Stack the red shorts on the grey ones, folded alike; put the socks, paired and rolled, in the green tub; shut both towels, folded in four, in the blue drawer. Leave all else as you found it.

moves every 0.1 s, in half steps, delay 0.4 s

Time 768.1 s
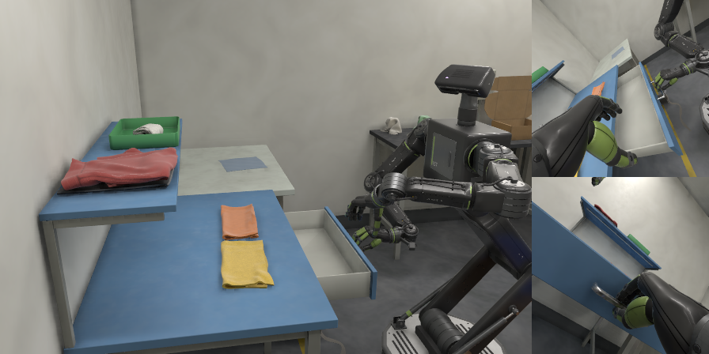C519 R585711656422562489439421491000t516540624i521555625m504555625r487558622l472558610e619671733 L576653582493598516539518410078t515500625i521407626m504407625r487406622l472405607e657611530

Rt500502500i500499500
Rt501505499i500497500m500499500
Rt501504499
Rt500501499i500499499m500499500r500499500
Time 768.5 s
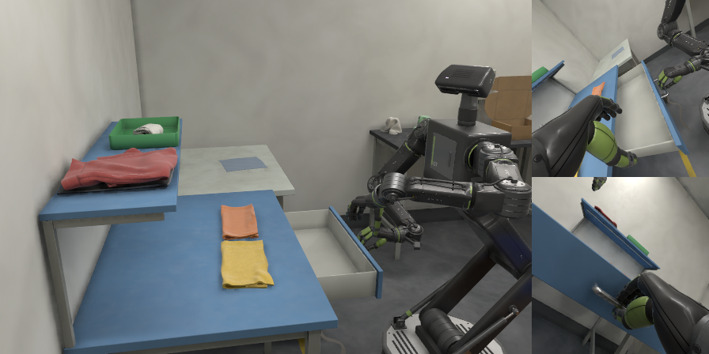C519 R590711657422562489439421491001t516539624i521555625m504555625r488558622l472558610e623673734 L576653582493598516539518410078t515500625i522407626m504407625r487406622l472405607e657611530

Rt500498500i500501499m500502500r500501500l500501500
Rt500496500i500503499m500504500r500503500l500503500
Rt500495500i500505500m500506500r500505500
Rl500505500
Rt500497500i500503500r500503500l500505500
Rt500498500i500502500
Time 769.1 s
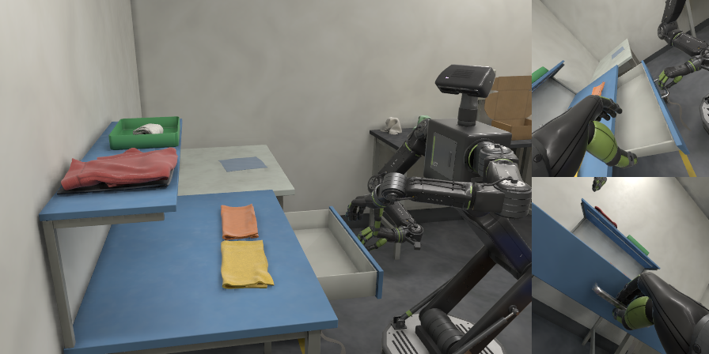C519 R590711657422562489439421491003t515538624i521556625m504556625r487558622l472559610e623673734 L576653582493598516539518410078t515500625i521407626m504407625r487406622l472405607e657611530

Rt500494500i500506500m500505500r500505499l500506499
Rt500492500i500508500m500507500r500507499l500507499
Rm500507500
Rr500503500
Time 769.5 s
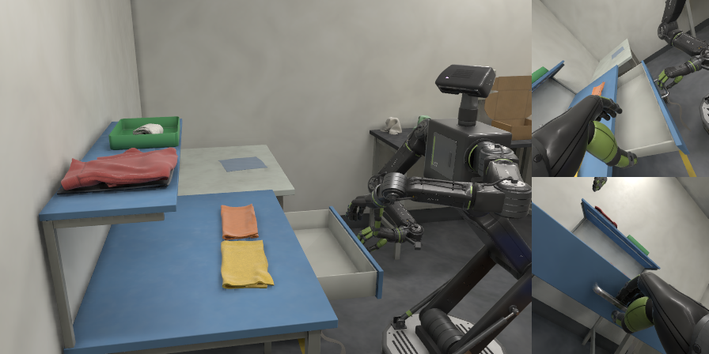C519 R590711657422562489439421491012t515533624i521560625m504561625r487563622l472564610e623673734 L576653582493598516539518410078t515500625i521407626m504407625r487406622l472405607e657611530

hold
hold
R506494502t500498500i500502500m500501500r500501500l501501500
R525478506500498500500e518508516
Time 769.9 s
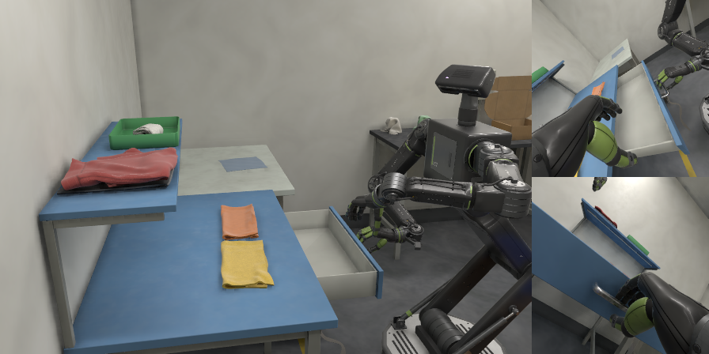C519 R590711657422562489439421491027t515526624i521568625m504568625r487569621l472571609e623673734 L576653582493598516539518410078t515500625i521407626m504407625r487406622l472405607e657611531

R543458509501498498500t500496500i500504500m500504500r500504500l500503500e535512530
R526440512502494494500m500503500e515496538
R498430516501490488500t500495500i500505500m500505500r500505500l500505500e483472544
R479424522502488487500e468456551
R473422527503488485500t500494500i500505500m500505500r500505500l500505500e467446555
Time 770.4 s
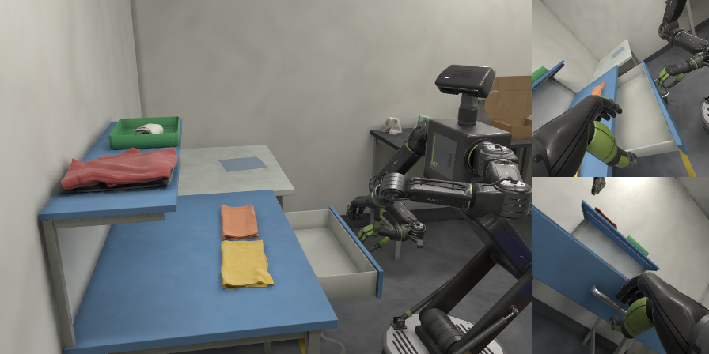C519 R594708657423562488439422491031t515524624i521570625m504570625r487571621l473573609e625674736 L576653582493598516539518410078t515500625i521407626m504407625r487406622l472405607e657611531

R469426529503488485500e469440557
R469432529503486485500t500495500i500504500m500504500r500504500l500504500e472434559
R466440530505480486500e476422567
R461448531508474486500t500497500i500503500m500503500r500503500l500503500
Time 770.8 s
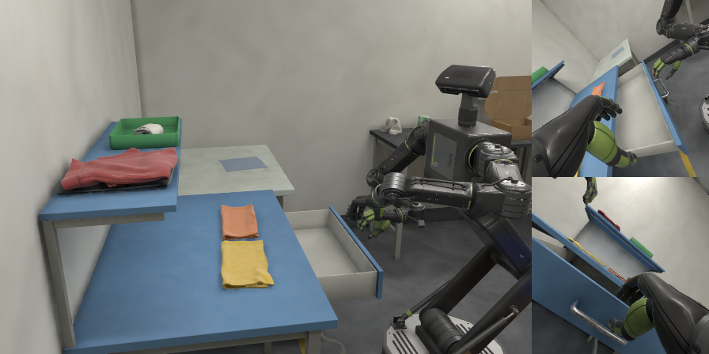C519 R593693661429569484433428484040t515519624i521575625m504575625r487576621l473578609e624669745 L576653582493598516539518410078t515500625i521407626m504407625r487406622l472405607e657611531

R455452532508472486500
R451454531508472486500t500497500i500503500m500503500r500503500l500503500
R449456530508472486500
R449460530508472486500t500497500i500503500m500503500r500503500l500503500
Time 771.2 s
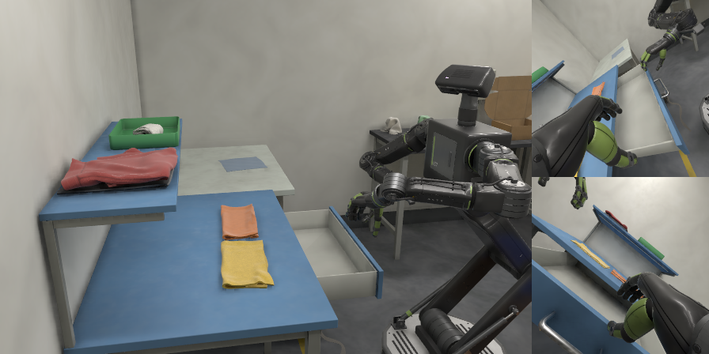C519 R586679667440577479428437472050t515514624i521579625m504579625r487580621l472582609e618654759 L576653582493598516539518410078t515500625i521407626m504407625r487406622l472405607e657611530

R449462530506472485500
R451466527506470485500t500497500i500503500m500503500r500503500l501501500
R456472523508470486500l500501500e502430511
R462474519508472486500t500497500i500503500m500503500r500503500l501501501
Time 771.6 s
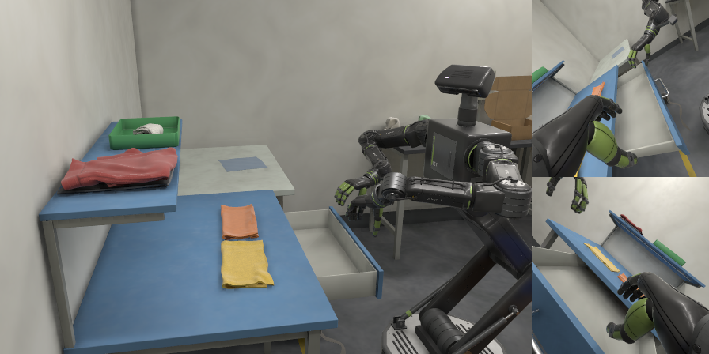C519 R576670673454585473430447452055t515512624i521582625m504582625r487583621l472585609e619633774 L576653582493598516539518410078t515500625i521407626m504407625r487406622l472405607e657611530

R468476517507474490500
R475478511507474493500l500501500
R483484510509476494500t501498500i500502500m500502500r501502500l500503499
R486486509507482497500
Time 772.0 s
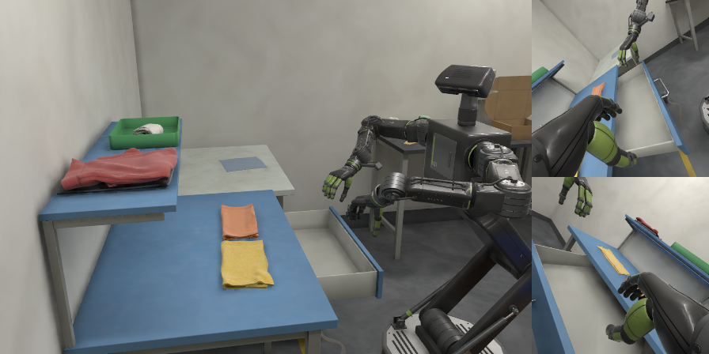C519 R566665679470591471438458434061t515509624i521585625m504585625r487586621l473587609e621617780 L576653582493598516539518410078t515500625i521407626m504407625r487406622l472405607e657611530

R486488509506488499500e487452481
R487490508507488497500e489470485
R487490508507484497500t500498500i500501500m500501500r500501500l500501500e490494490
R483488510510476497500e490526497
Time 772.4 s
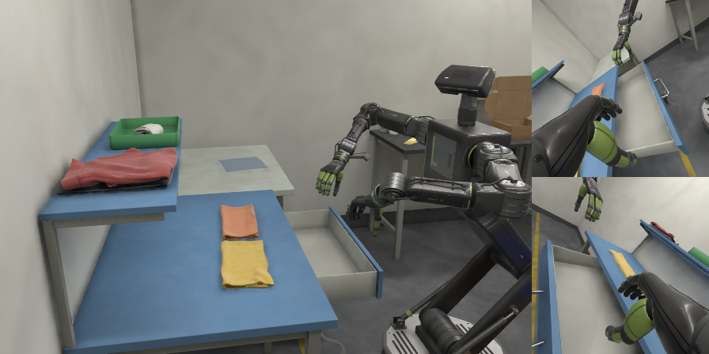C519 R561661681480594472449466421066t515507624i521587625m504587625r487588621l473589609e618601777 L576653582493598516539518410078t515500625i522407626m504407625r487406622l472405607e657611530

R479486512511472495500t500497500i500502500m500503500r500502500l500502500
R481486513512470494500m500502500
R482486512514468495500t500497500i500503500m500503500r500503500l500502499
R483488510514468495500
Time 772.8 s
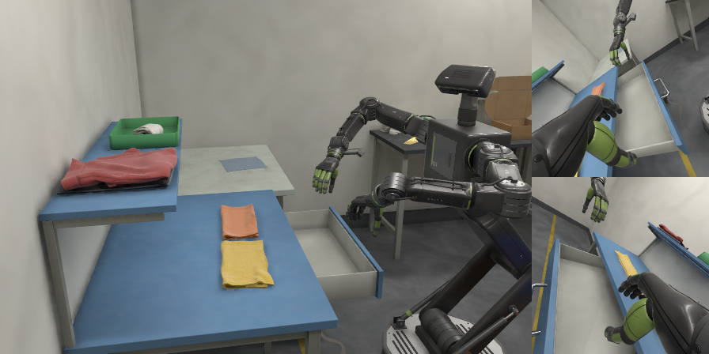C519 R557659683484596475458471414068t515505624i521588625m504588625r488589621l473592608e616594774 L576653582493598516539518410078t515500625i521407626m504407625r487406622l472405607e657611530

R485490507514470495500t500497500i500503500m500503500r500503500l500502500
R486492505512470497500
R492494504510476497500l500501500
R498496503505488496500
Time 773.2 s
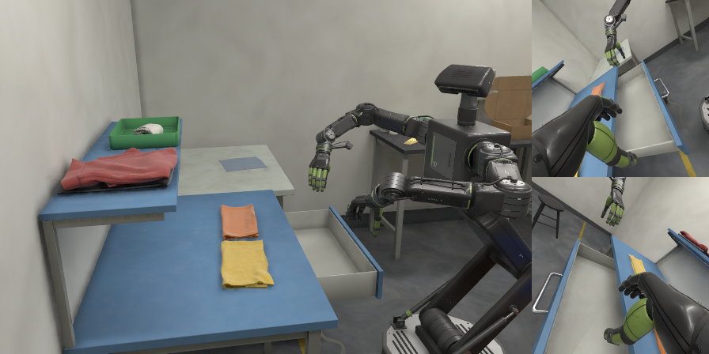C519 R553656686494598482478481404074t515502624i521591625m504591625r488592622l473593608e612600772 L576653582493598516539518410078t515500625i521407626m504407625r487406622l472405607e657611530

hold
R502498501500500500500
hold
B502500500
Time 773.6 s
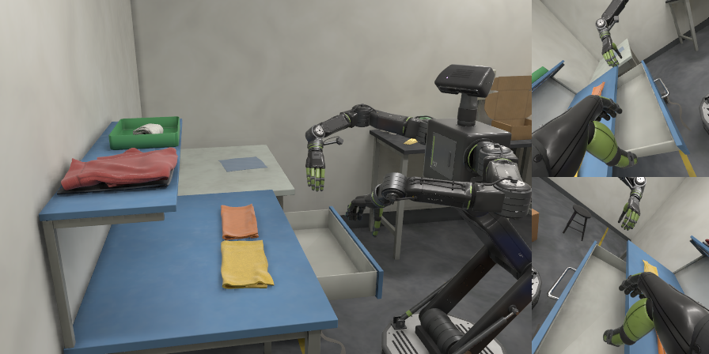C519 R550655687500599489497489401078t515500624i521593625m504593625r488594622l473594607e606600765 L576653582493598516539518410078t515500625i521407626m504407625r487406622l472405607e657611530

B508500500
B517500500
B527500500
B536501500
B543501499
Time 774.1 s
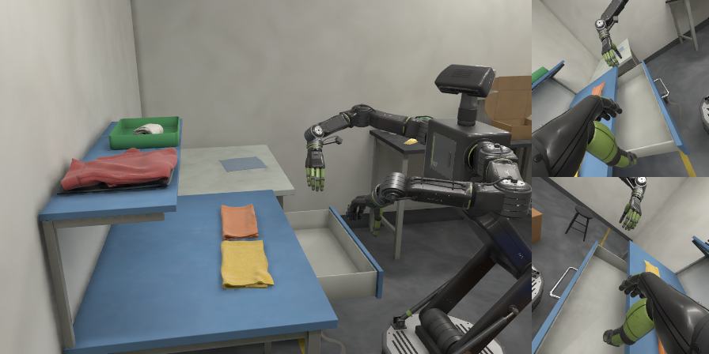C519 R550655687500599489497489401078t515500624i521593625m504594625r488594622l472595607e605600764 L576653582493598516539518410078t515500625i522407626m504407625r487406622l472405607e657611530

B549501499
B552501499
B554501500
B554501500
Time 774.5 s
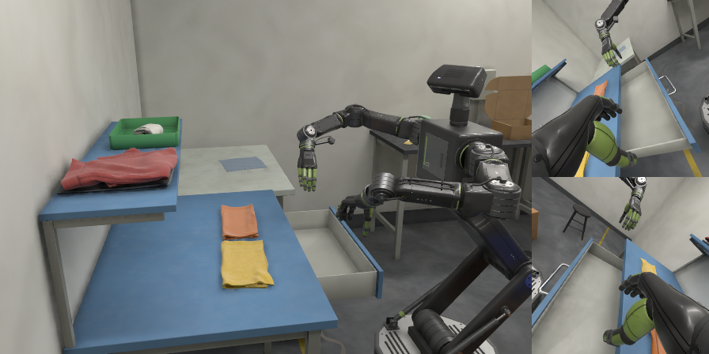C519 R540655686500599489497489401078t515500624i521593625m504594625r488594622l472595607e594600762 L565652581493598516539518410078t515500625i522407626m504407625r487406622l472405607e646611529

B552501500
B548501499
B543501499
B536500499
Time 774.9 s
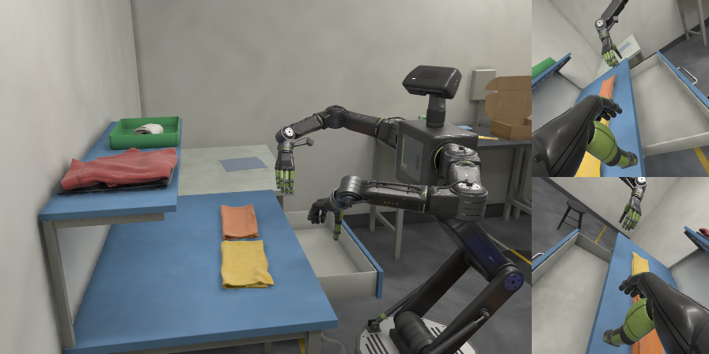C519 R517655682500599489497489401078t515500624i521593625m504594625r488594622l472595607e572600759 L542653577493598516539518410078t515500625i521407626m504407625r487406622l472405607e624611525

B527500500
B517500500
B507500500
hold
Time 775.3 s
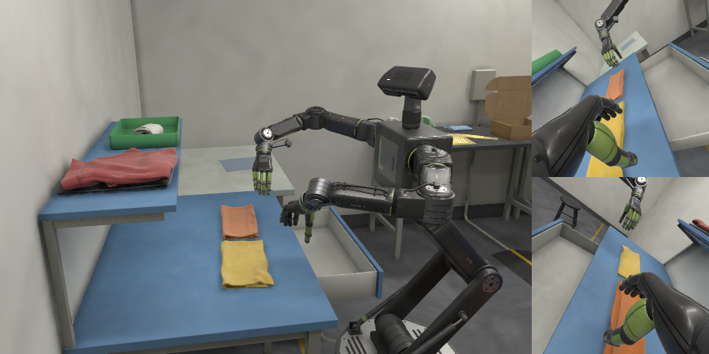C519 R496656679500599489496489401078t515500624i521593625m504594625r488594622l472595607e551600756 L521653573493598516539518410078t515500625i521407626m504407625r487406622l472405607e603611521

hold
hold
hold
hold
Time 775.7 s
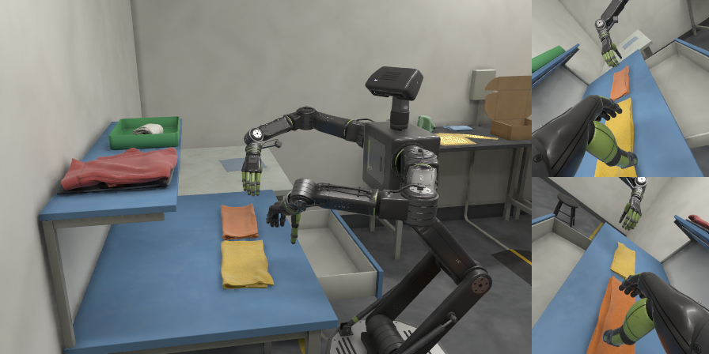C519 R487656678500599489496489401078t515500624i521593625m504594625r488594622l472595607e544600755 L512653572493598516539518410078t515500625i521407626m504407625r487406622l472405607e595611520

hold
hold
hold
hold
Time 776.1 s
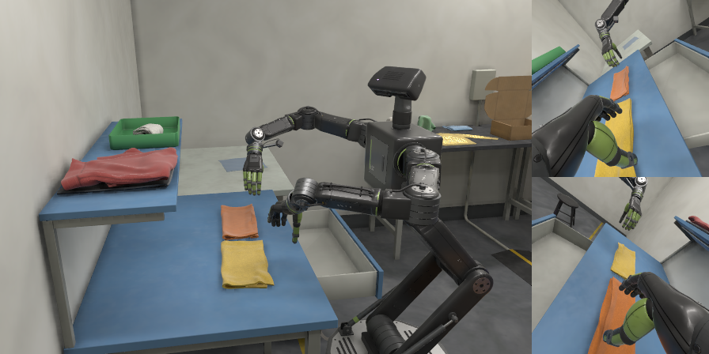C519 R488655678500599489497489401078t515500624i521593625m504594625r488594622l472595607e543600754 L513653572493598516539518410078t515500625i521407626m504407625r487406622l472405607e594611520

R480508490502496501500t500501500m500499500r500499500
R460520481504492501500i500499500l500499500
R453528476506492499500
R458528480504492501500t500502500m500499500r500499500
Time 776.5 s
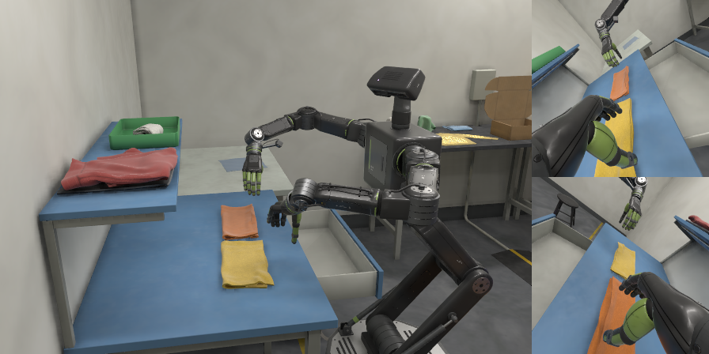C519 R488655678500599489497489401078t515500624i521593625m504594625r488594622l472595607e543600754 L513653572493598516539518410078t515500625i521407626m504407625r487406622l472405607e595611520

R464530481504490501500i500499500
R469532485506492502500i500499500m500498500r500499500l500499501
R472534487506492502500
R474536491503492502500i500499500r500499500e480520449
